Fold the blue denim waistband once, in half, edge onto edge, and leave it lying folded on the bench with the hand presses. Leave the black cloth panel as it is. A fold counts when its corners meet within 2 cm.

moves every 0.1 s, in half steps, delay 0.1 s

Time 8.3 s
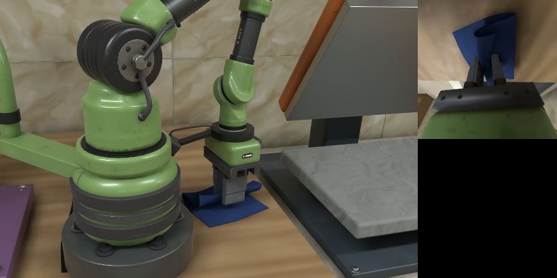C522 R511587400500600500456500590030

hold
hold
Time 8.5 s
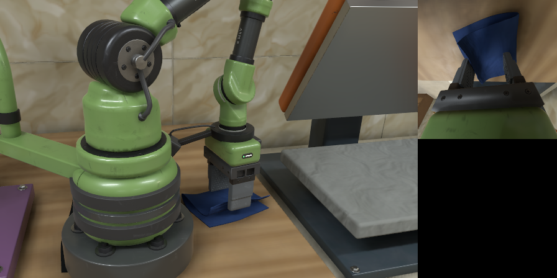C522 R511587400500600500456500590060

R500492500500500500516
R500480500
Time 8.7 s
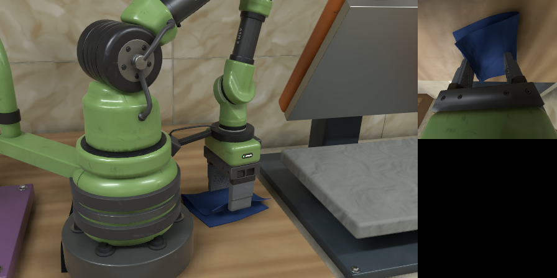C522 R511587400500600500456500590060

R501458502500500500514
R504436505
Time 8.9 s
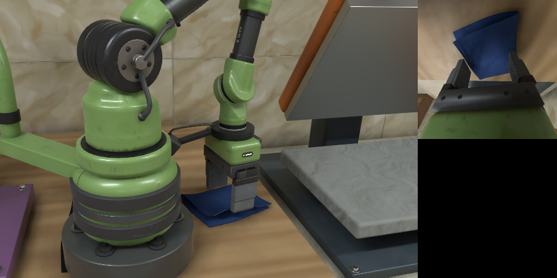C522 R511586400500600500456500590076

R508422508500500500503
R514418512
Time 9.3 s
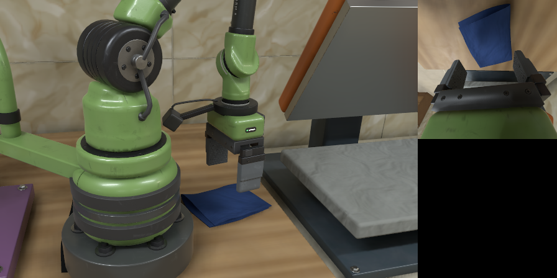C522 R512575401500600500456500590094

hold
hold
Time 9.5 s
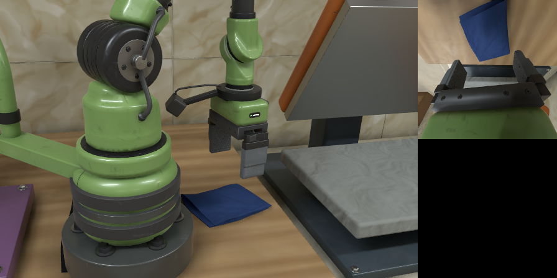C522 R513571402500600500456500590094

hold
hold
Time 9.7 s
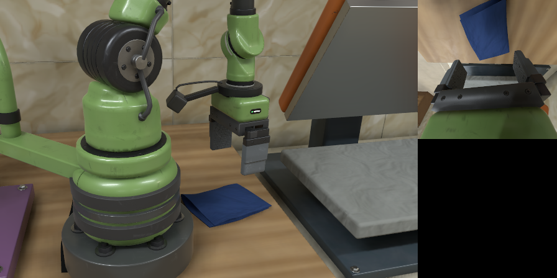C522 R513570402500600500456500590094

hold
hold
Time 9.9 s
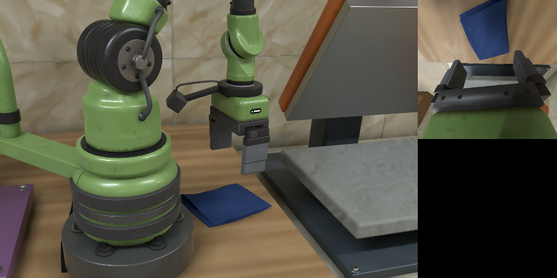C522 R513570402500600500456500590094

hold
hold
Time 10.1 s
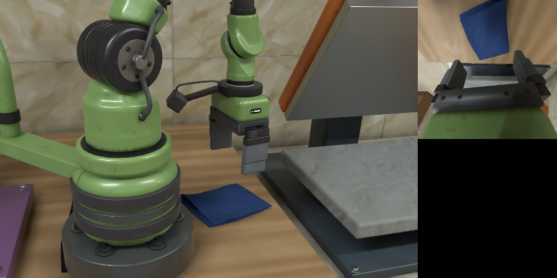C522 R513570402500600500456500590094

hold
hold
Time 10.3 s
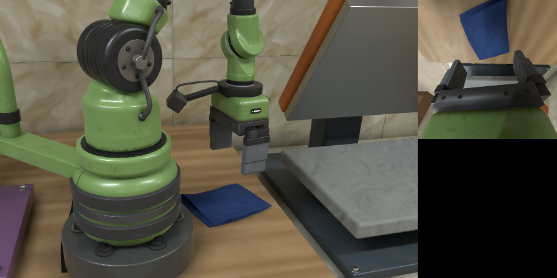C522 R513570402500600500456500590094

hold
hold
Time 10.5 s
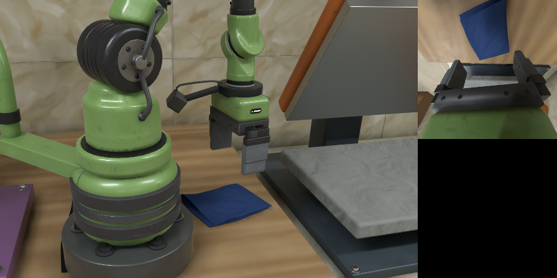C522 R513570402500600500456500590094

done
